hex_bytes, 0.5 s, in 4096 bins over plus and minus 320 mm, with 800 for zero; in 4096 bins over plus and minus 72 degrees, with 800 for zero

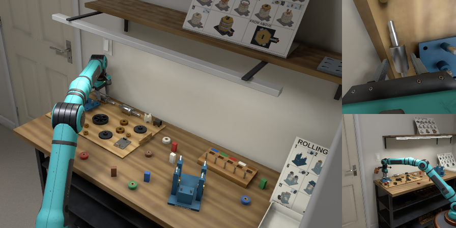R -315 962 1683, 8 99 11, -56 13 -82, 60. Base. Camera 1014, 5 53 85, 100 -9 0

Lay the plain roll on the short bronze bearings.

80280B8328037FF800F5A800800800
